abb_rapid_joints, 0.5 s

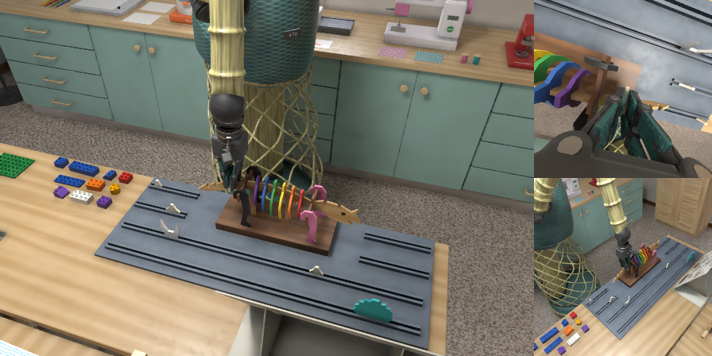R joints 141 7 -16 126 17 -15 12, 559 -377 149, 0 -1 -100, -70 -71 1, 6. Torso joints 650. Base. Camera 1408 -691 935, -68 33 -66, 45 89 -1
MoveAbsJ [140.9,6.9,-15.9,126.2,16.7,-14.9,12.0], vmax, fine, tool0;
g_MoveTo 5.6;
Set_torso [649.7];
Set_base [0.0,0.0,0.0];

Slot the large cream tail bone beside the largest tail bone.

MoveAbsJ [142.8,6.0,-16.4,126.6,16.6,-16.7,12.2], vmax, fine, tool0;
g_MoveTo 20.6;
